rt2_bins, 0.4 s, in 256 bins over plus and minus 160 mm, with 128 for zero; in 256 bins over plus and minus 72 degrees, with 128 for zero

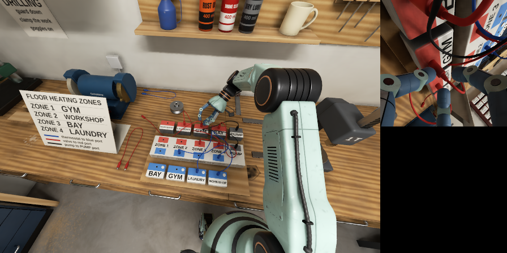R 483 202 107, -50 54 -68, -51 45 73, 24, tips 0 -20 146, 17 10 147, -17 10 146. Base. Camera 41 219 675, 57 7 -82, 13 -99 0

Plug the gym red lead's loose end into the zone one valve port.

0 147 109 157 128 128 127 212 128 128 128 128 128 128 128 128 128 128 128 128
